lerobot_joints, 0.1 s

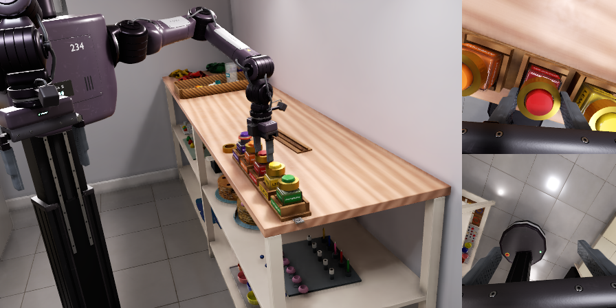R joints -40 140 51 107 -76 34 149, 464 -216 360, 0 0 -100, 0 -100 0, 110. L joints 66 99 -93 106 -63 -3 170, 301 510 98, 0 0 -100, 96 -27 0, 57. Torso joints 860. Base. Camera 1210 -482 639, -68 63 -36, 71 70 -10
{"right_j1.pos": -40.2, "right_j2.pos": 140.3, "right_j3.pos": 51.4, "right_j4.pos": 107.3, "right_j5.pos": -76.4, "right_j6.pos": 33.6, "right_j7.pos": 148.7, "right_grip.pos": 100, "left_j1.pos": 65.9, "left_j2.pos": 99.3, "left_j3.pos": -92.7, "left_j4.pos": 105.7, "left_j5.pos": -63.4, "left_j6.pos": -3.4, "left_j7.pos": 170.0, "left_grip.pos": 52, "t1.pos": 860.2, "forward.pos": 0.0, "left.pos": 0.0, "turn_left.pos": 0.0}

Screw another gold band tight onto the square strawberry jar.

{"right_j1.pos": -40.2, "right_j2.pos": 140.3, "right_j3.pos": 51.4, "right_j4.pos": 107.3, "right_j5.pos": -76.4, "right_j6.pos": 33.6, "right_j7.pos": 148.7, "right_grip.pos": 100, "left_j1.pos": 65.9, "left_j2.pos": 99.2, "left_j3.pos": -92.6, "left_j4.pos": 105.6, "left_j5.pos": -63.5, "left_j6.pos": -3.3, "left_j7.pos": 170.0, "left_grip.pos": 16, "t1.pos": 860.2, "forward.pos": 0.1, "left.pos": 0.1, "turn_left.pos": 0.0}
